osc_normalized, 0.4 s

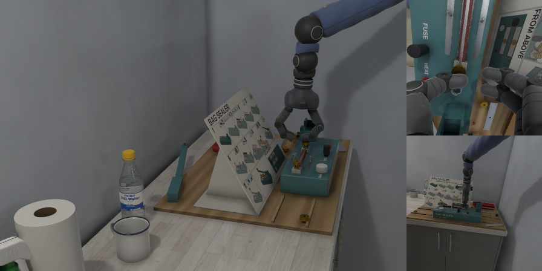R 740 -341 112, 5 2 -100, 93 36 6, 21, tips 0 -22 159, 15 22 160, -15 22 160. Base. Camera 119 1112 657, 54 -78 -32, -83 -56 -3

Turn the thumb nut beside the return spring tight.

[-0.105, 0.100, 0.002, 0.000, 0.000, 0.000, 0.68, 0.000, -0.007, -0.005, 0.000, 0.000, 0.000, 0.000, 0.000, 0.000, 0.000, 0.000, 0.000]
